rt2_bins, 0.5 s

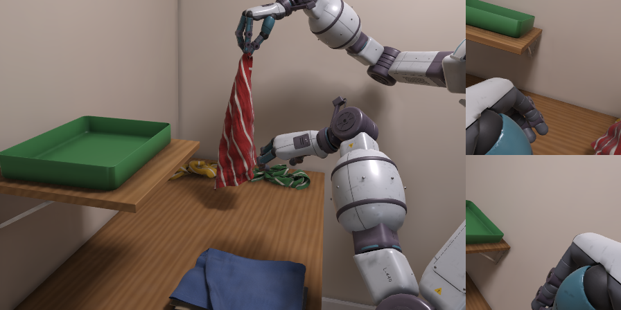R 721 -330 563, 29 17 -94, 82 46 34, 0, tips 19 46 154, 29 62 155, 6 58 153. L 565 -81 285, 29 -65 -70, -91 -41 0, 59, tips 21 -18 153, 30 -98 155, 6 -97 155. Base. Camera 468 974 669, 20 -92 -33, -97 -23 4

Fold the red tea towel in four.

0 128 128 128 128 128 128 255 128 128 128 128 128 128 128 128 128 128 128 128 128 128 128 130 128 128 128 128 128 128 128 128 128 128 128 128
